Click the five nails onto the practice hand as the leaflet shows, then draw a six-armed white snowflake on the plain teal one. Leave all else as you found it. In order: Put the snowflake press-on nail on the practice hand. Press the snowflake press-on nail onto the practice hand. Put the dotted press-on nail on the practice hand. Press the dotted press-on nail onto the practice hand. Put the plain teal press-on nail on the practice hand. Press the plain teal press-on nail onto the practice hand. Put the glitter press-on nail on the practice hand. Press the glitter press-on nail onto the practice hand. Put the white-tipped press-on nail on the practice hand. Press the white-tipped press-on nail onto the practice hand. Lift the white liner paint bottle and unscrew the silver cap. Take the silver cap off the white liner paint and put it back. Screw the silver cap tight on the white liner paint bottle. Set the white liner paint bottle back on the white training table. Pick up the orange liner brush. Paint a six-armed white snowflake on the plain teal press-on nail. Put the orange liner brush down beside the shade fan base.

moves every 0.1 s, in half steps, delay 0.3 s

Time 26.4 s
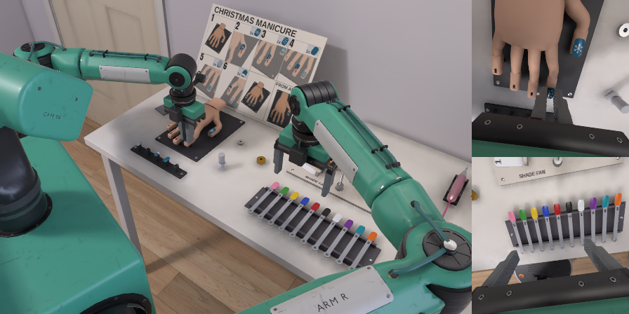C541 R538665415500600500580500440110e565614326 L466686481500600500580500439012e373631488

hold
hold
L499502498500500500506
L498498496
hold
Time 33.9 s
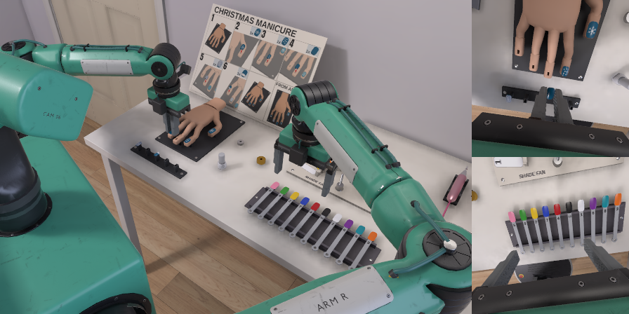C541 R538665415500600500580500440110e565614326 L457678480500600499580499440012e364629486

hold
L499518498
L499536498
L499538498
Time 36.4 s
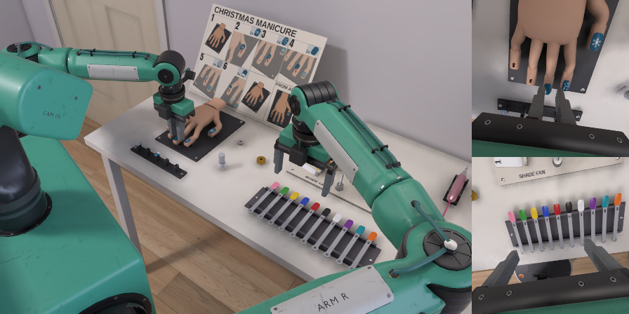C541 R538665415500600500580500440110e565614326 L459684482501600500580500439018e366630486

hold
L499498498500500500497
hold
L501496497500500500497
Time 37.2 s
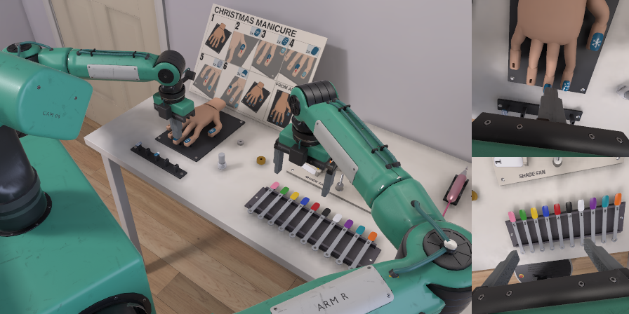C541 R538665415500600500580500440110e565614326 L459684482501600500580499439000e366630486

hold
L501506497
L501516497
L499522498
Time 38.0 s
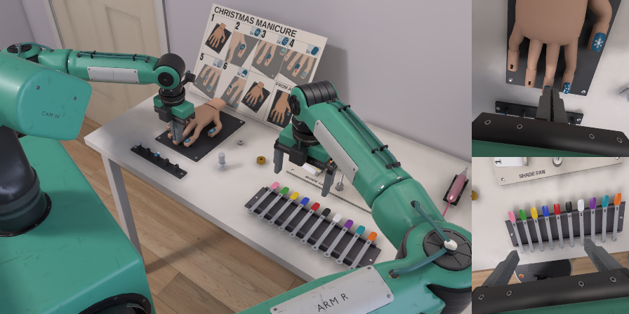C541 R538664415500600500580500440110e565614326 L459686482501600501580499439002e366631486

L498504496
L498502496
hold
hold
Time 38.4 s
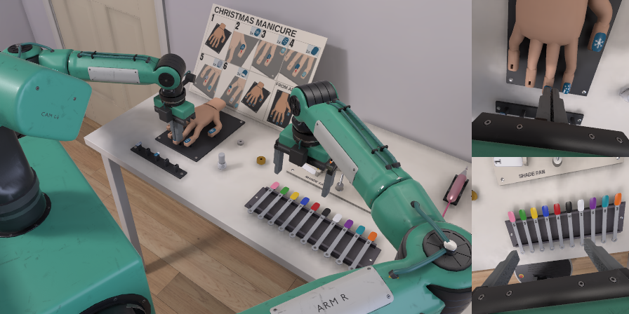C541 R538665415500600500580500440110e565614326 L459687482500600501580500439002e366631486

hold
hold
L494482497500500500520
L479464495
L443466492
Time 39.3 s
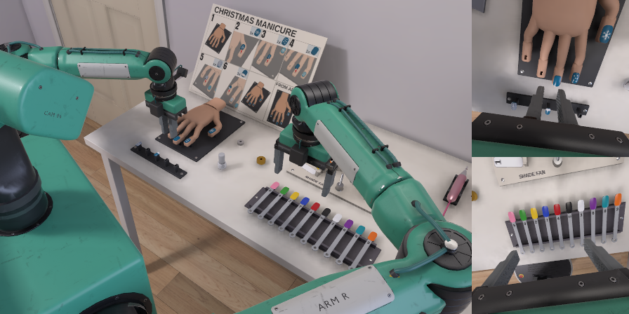C541 R538665415499600500580500440110e565614326 L451682481500600501580500440022e361629484

L455520493
L480516497
hold
L499498498
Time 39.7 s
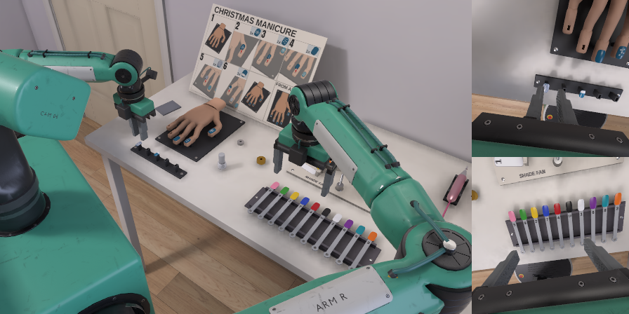C541 R538664415500600500580500440110e565614326 L433683479501600500580499439022e340626474

hold
L501500497
L502508499
L500518500
L499520498
L499518498500500500497
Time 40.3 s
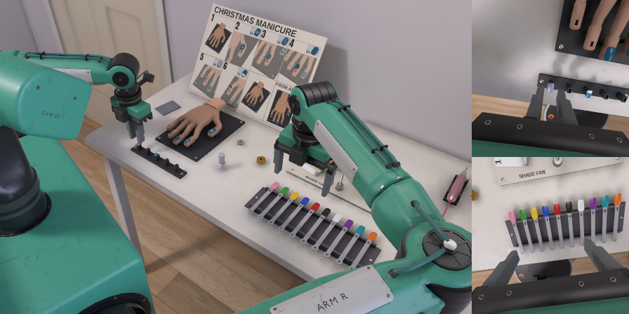C541 R538665415500600500580500440110e565614326 L431685479500600500580500440022e338625473

L501510497
L501502497500500500497
hold
L499498498502500499497
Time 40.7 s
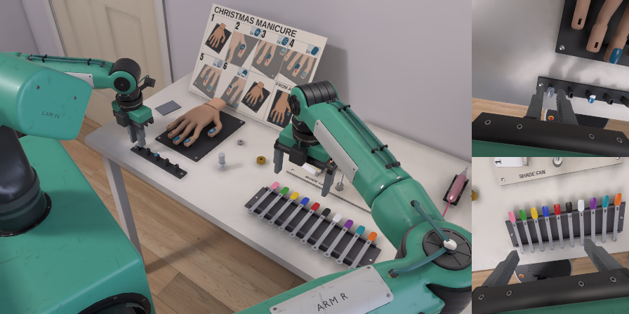C541 R538665415500600500580500440110e565614326 L431689480500600500580500440020e338626473

hold
L499498498500500500497
hold
L501498497500500500497
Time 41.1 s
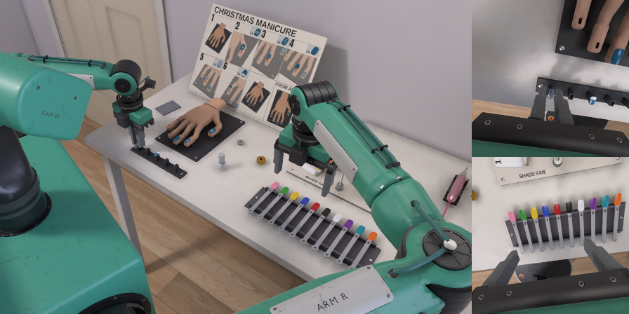C541 R538665415500600500580500440110e565614326 L431690480501600500580500440014e338626473

hold
L501496497
L499488498
L499476498
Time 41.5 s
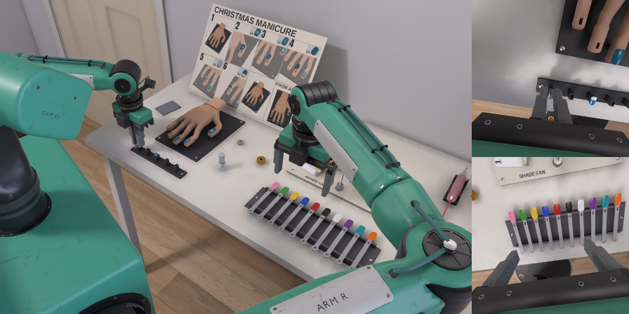C541 R538665415500600500580500440110e565614326 L431690480500600500580500440011e338626473

L501458497
L504444500500506500500
L511452503500534500500
L517468507500566500500
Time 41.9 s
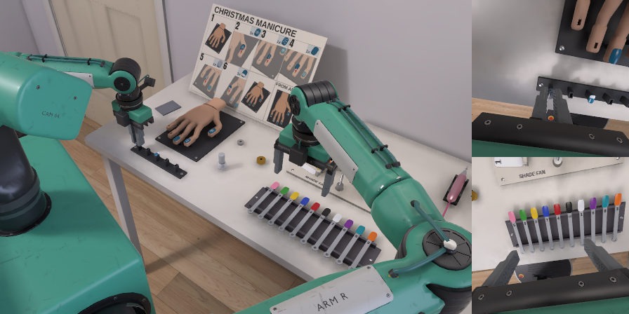C541 R538665415500600500580500440110e565614326 L431688480501600500580500440011e338626473

L522484506500588500500
L522490506500600500500
L523494508500604500500
L523496508500606500500
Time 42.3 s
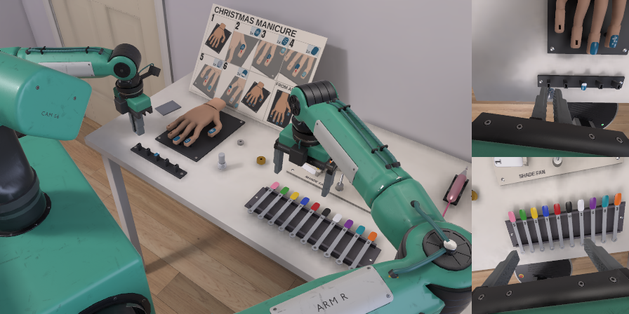C541 R538665415500600500580500440110e565614326 L433679481501600500563500422011e340626474

L525498509502606499500
Re497502504 L525498509502604499500e529500516
L525498509500604500500e529498516
L525496509500606500500e529500516
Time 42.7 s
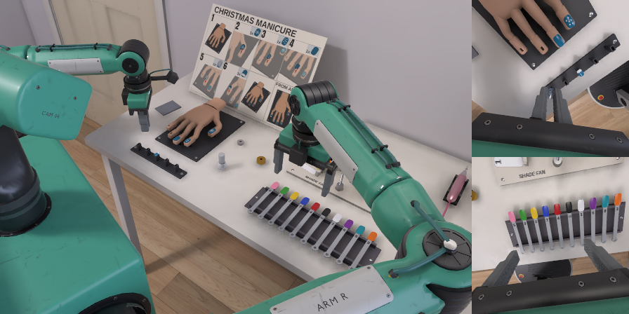C541 R538665415500600500580500440110e565614326 L438678483500600500494500400011e345627477

L525498509500606500500e528504514
L525498509502606499500e528502514
L525498509502606499500
L524498507499606498500
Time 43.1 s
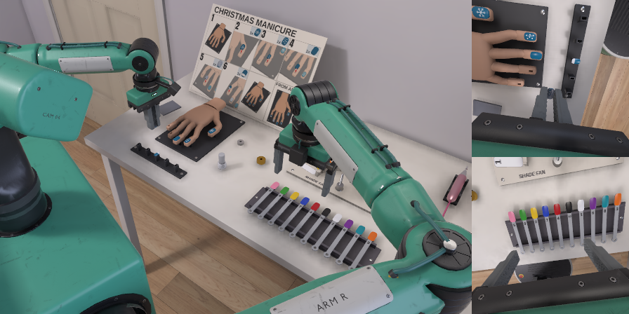C541 R538665415500600500580500440110e565614326 L444678485500600500426500432011e351627480

L522498506500606500500
L519498506500600500500
L517498507500578500500
L516498505499552498500
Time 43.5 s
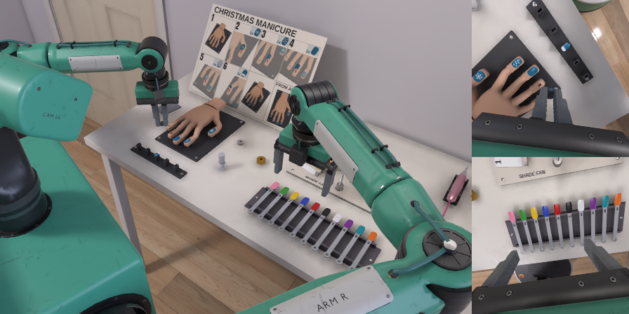C541 R538665415500600500580500440110e565614326 L449678487500600500400500503011e356628483

L511498503502526499500
L504498500502510499500
L501498497500502500500
hold
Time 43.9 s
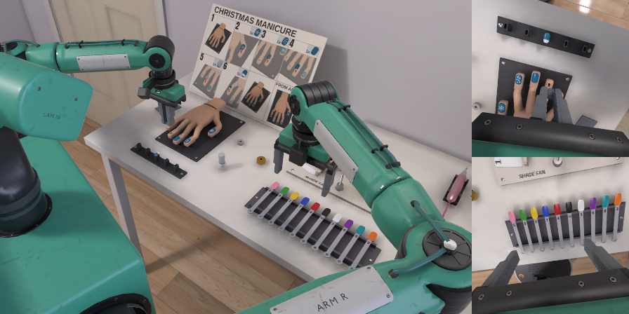C541 R538665415500600500580500440110e565614326 L453678489500600500418500557011e360629484

L499500498
L499518498
L499534498
L499536498
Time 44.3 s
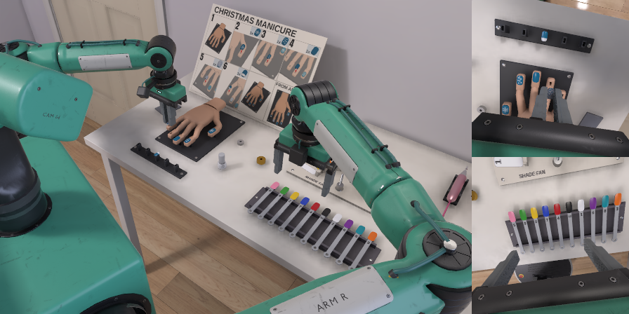C541 R538665415500600500580500440110e565614326 L454678489500600500420500561011e360629484

L499528498
L499518498
L499512498
L501510497
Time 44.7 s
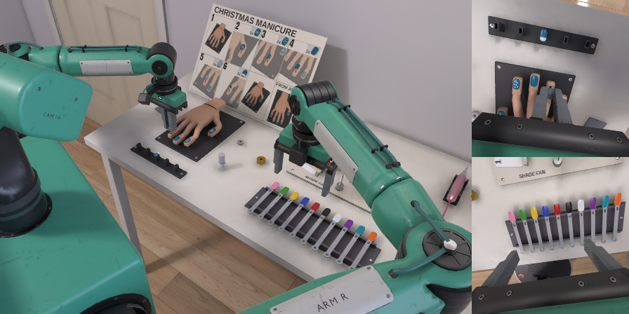C541 R538665415500600500580500440110e565614326 L454684490500600500420500560011e360630484

L501510497
L499506498
hold
hold
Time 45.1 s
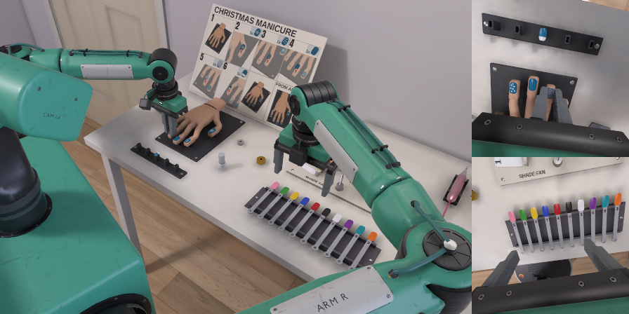C541 R538665415500600500580500440110e565614326 L454687490500600500420500560011e360631484

L498502496500500500507e505496502
L498500496e505494502
L501496497
L500492496
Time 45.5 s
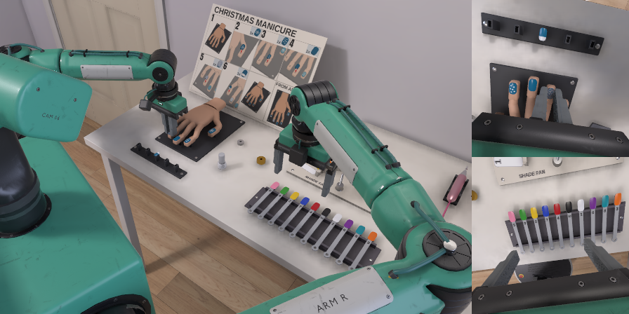C541 R538665415500600500580500440110e565614326 L454687490501600500420500560013e360631484

L503484494
L507476492
L506480494
hold
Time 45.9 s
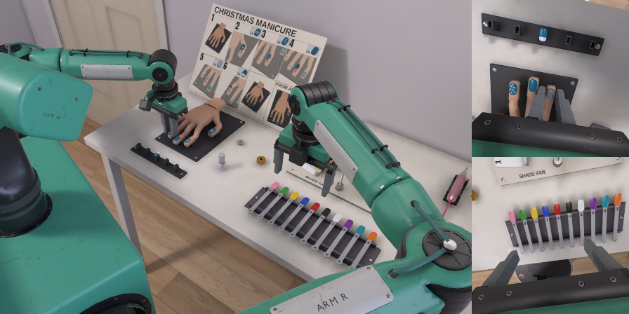C541 R538665415500600500580500440110e565614326 L454687489501600500420500560018e360630484

hold
L501498497500500500497
hold
L498498496500500500497
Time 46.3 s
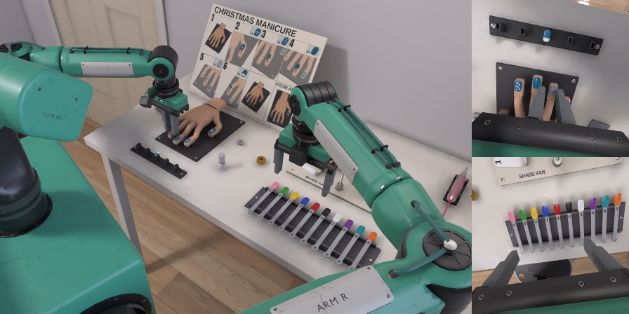C541 R538665415500600500580500440110e565614326 L455684489501600500420500560018e361629485

hold
L499498498500500500497
hold
L501498497500500500497
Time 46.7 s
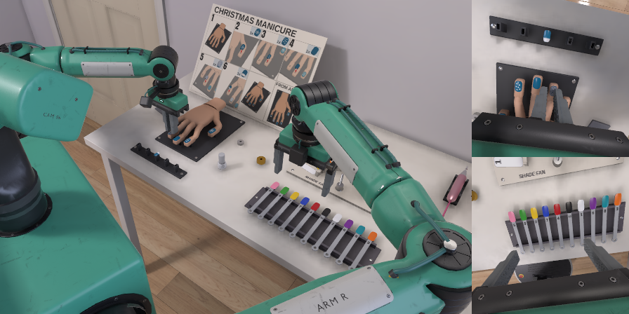C541 R538665415500600500580500440110e565614326 L454684489501600500420500560012e361629485

hold
L501498497500500500506
L499506498
L499516498
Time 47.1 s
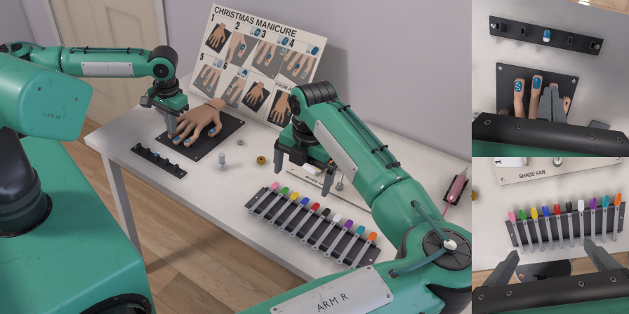C541 R538665415500600500580500440110e565614326 L455685489501600500420501560000e361630485

L499522498
L499520498
L499520498
hold
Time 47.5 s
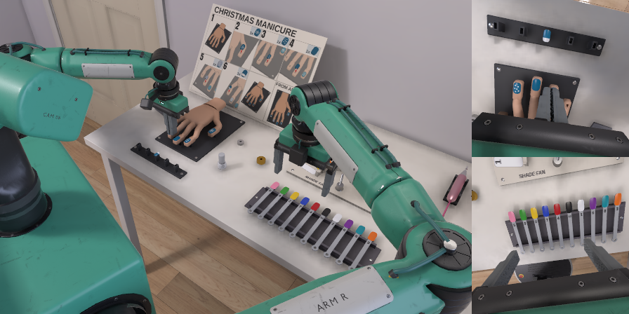C541 R538665415500600500580500440110e565614326 L455686489501600500420501560002e361630485

L499512498
L499504498
L499502498
hold
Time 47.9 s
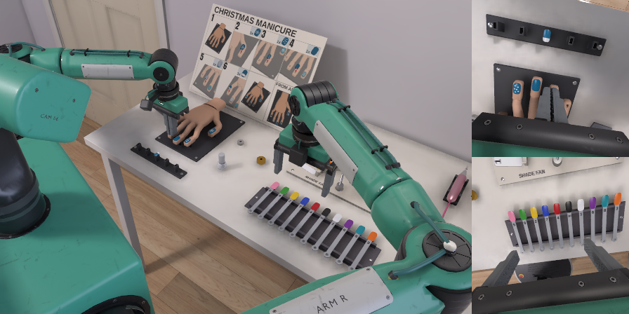C541 R538665415500600500580500440110e565614326 L455687489501600501420500560002e361630485

hold
hold
hold
L499484494500500500517
L495468487
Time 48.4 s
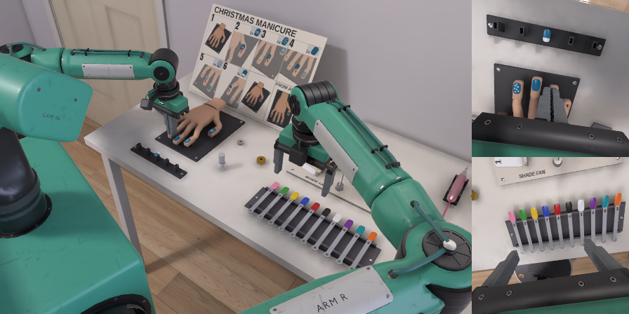C541 R538665415500600500580500440110e565614326 L455686489501600500420501560002e361630485

L482466459
L470480430
L463492415
L465500419
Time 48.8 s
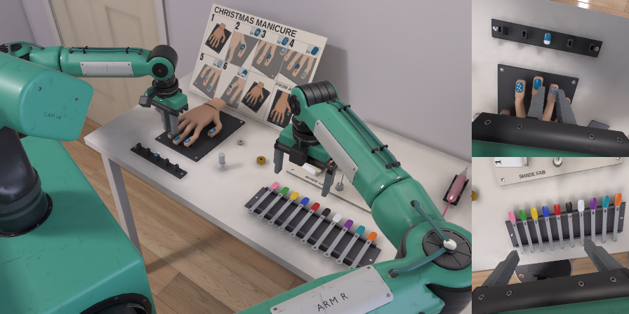C541 R538665415500600500580500440110e565614326 L454683487501600500420501560019e361630485

L474512441
L488520466
L494516485
hold
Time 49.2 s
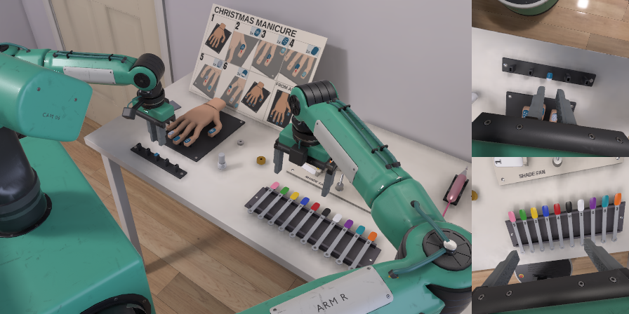C541 R538665415500600500580500440110e565614326 L447682471501600500420501560019e355629482

hold
hold
L501508497
L501520497
L499524498
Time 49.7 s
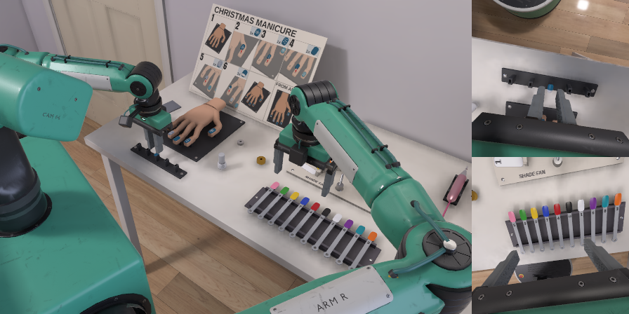C541 R538665415500600500580500440110e565614326 L446685468501600500420501560019e353629481

L499518498501500502497
L499508498501500502496
L502502499502500499497
hold
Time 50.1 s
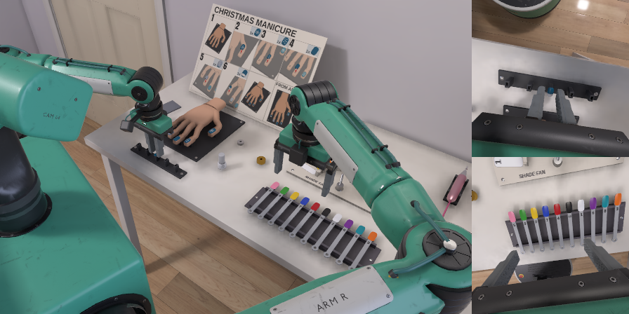C541 R538665415500600500580500440110e565614326 L446689468500600500420501560019e353630481

L499498498500500500497
hold
L499496498500500500497
hold
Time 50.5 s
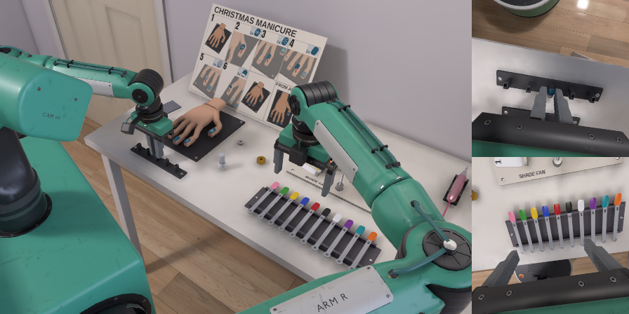C541 R538665415500600500580500440110e565614326 L446690468500600500420500560010e354630482

hold
L501490497
L501476497
L500456500
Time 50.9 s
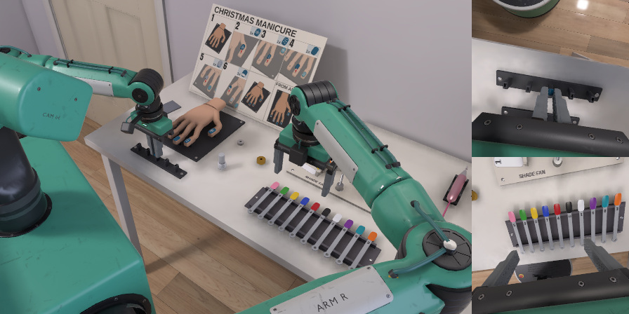C541 R538665415500600500580500440110e565614326 L446690468500600500420500560009e354630482

L499444503500494500500
L501452511500466500500e506488503
L503468519501434502500e505490504
L505484527501412502500e507494505
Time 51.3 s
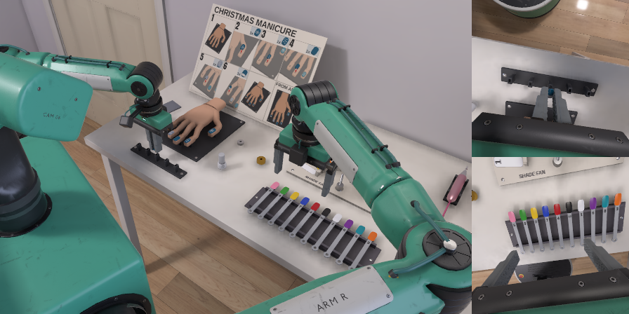C541 R538665415500600500580500440110e565614326 L446683469500600500420500560009e354629482

L505492529501400502500
L506496531502396499500
L506498531502394499500
L506498531500394500500
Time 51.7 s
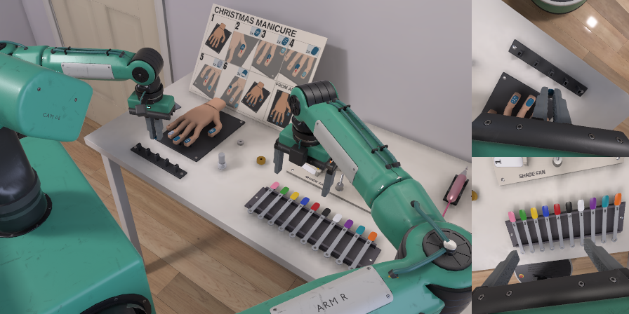C541 R538665415500600500580500440110e565614326 L447678474500600500401500514009e354627482

L507498533501394502500
L507498533503394501500
L506498531503394501500
L506496531500394500500e507496505
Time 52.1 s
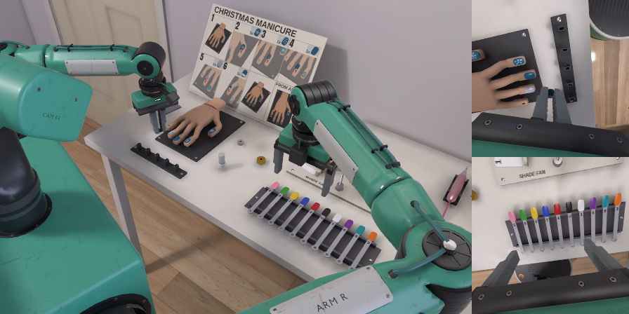C541 R538665415500600500580500440110e565614326 L448678481500600500419500441009e355628482

L506496531500396500500
L507498533502396499500
L506500531503394501500
L504498528501394502500
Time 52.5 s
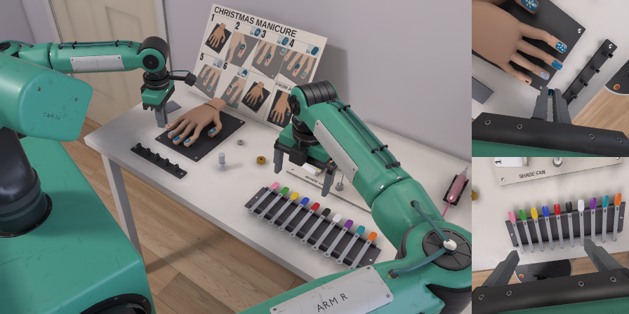C541 R538665415500600500580500440110e565614326 L449678488500600500483500401009e356628483

L504496523500400500500
L503498521502422499500
L504498520502450499500
L502498512500476500500
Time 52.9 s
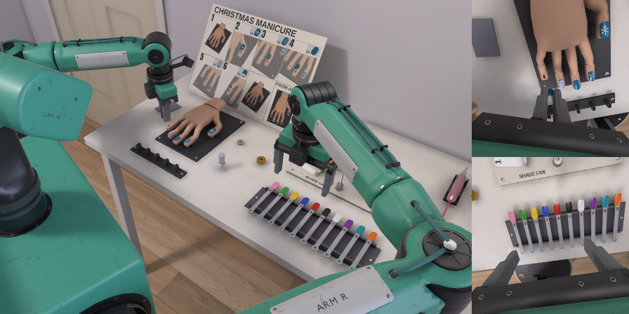C541 R538665415500600500580500440110e565614326 L450678495500600500556500417009e358628483

L501498502500492500500
L499498498
hold
L499500498
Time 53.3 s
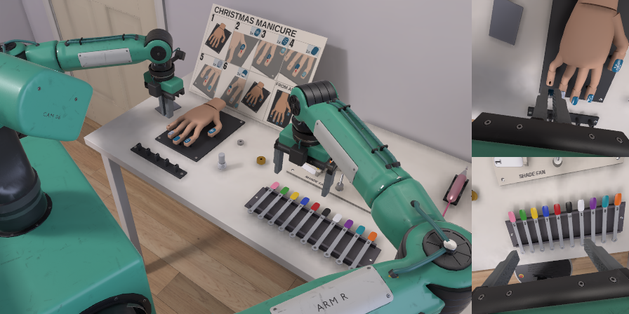C541 R538665415500600500580500440110e565614326 L451678499500600500580500439009e359629484

L499518498e504494503
L499534498e503498501
L500534500e503506501
L499528498
L501518497
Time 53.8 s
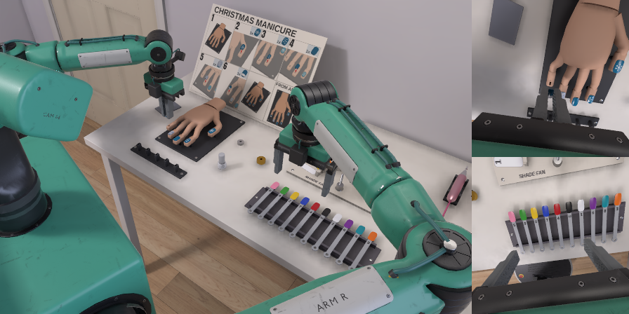C541 R538665415500600500580500440110e565614326 L451680499500600500580500439009e359628484

L501512497
L499510498
L499510498
L499508498
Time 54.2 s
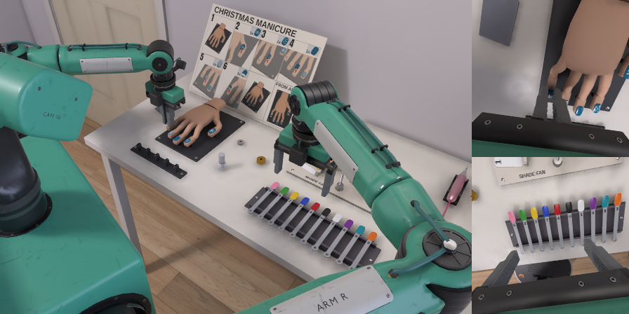C541 R538665415500600500580500440110e565614326 L451686499500600500579500439009e359629484

hold
hold
L501502497500500500507
L500500496
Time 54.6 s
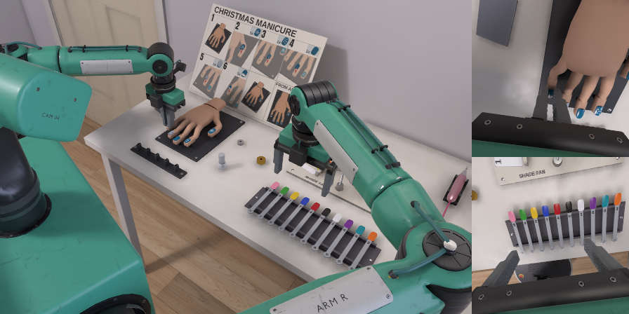C541 R538665415500600500580500440110e565614326 L451687499501600500579500439009e359630484

L500498496
L500492496
L503482494
L505476493
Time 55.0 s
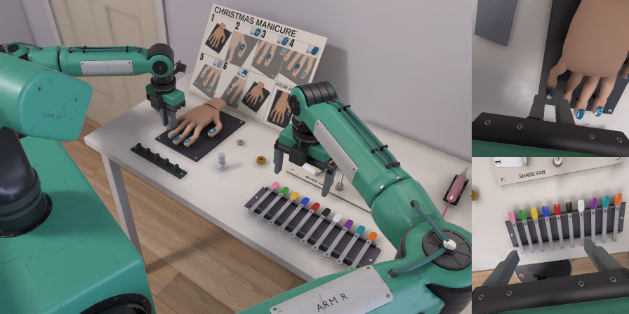C541 R538665415500600500580500440110e565614326 L451688499500600500579500439016e359630484

L506482494
L503492496
hold
L499496498500500500497
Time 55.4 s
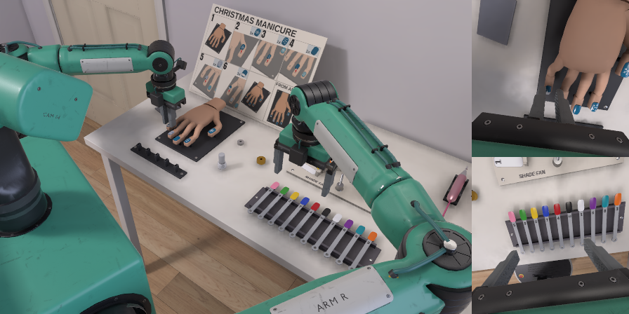C541 R538665415500600500580500440110e565614326 L452685498501600500579500439016e359629484

L499496498500500500496
hold
L501498497500500500497
hold
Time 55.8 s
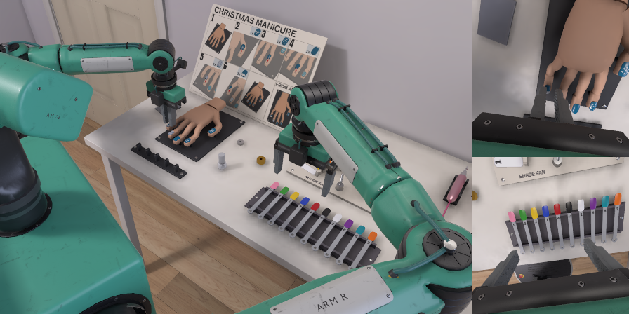C541 R538665415500600500580500440110e565614326 L452684498500600500579500439012e359629484

L499498498500500500497
hold
L499498498500500500506
hold
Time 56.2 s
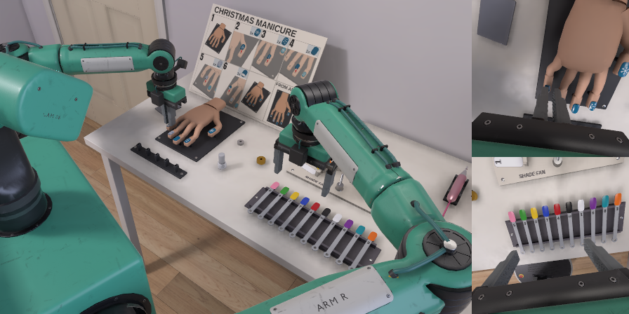C541 R538665415500600500580500440110e565614326 L452684498500600500579500439001e360629484

L500508496
L500516496
L499520498
L499520498
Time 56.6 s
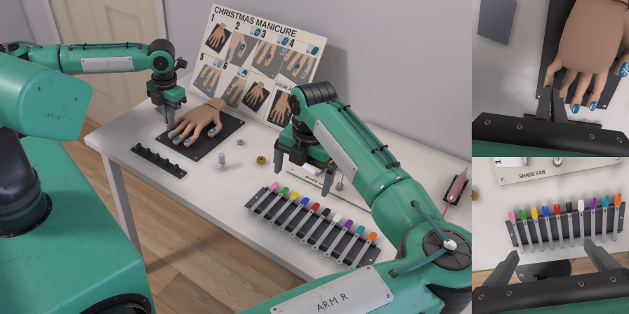C541 R538665415500600500580500440110e565614326 L452685498500600500579500439003e360629484

L499522498
L499518498
L499512498
L499504498
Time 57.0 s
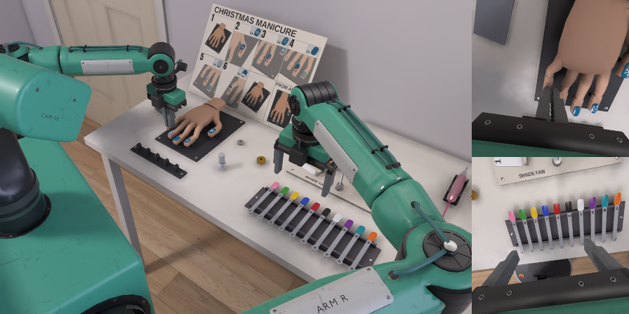C541 R538664415500600500580500440110e565614326 L452687498501600500579500439003e360630484

L499502498
hold
hold
hold
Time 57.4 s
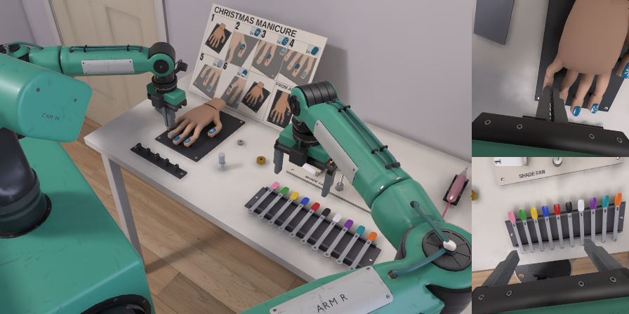C541 R538665415500600500580500440110e565614326 L452686498500600500579500439003e360630484

R493494499513488491460 L499480498
R485490501528478480460 L501454497
R477486499539470476460 L505424493
R475484500547466477464e515502448 L514412483501500502540
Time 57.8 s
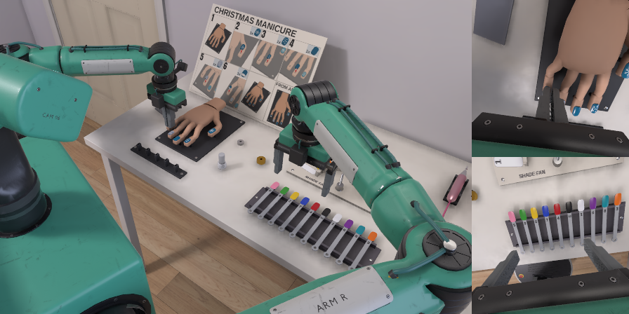C541 R538665415500600501580500441109e565614326 L452686498500600500579500439003e360630484

R473484501550462479500 L542426461501500502540e546484518
R471482502551462481500 L573454437500500500533
R470482503553462485500 L590474423
R467480502553464489500 L593486417
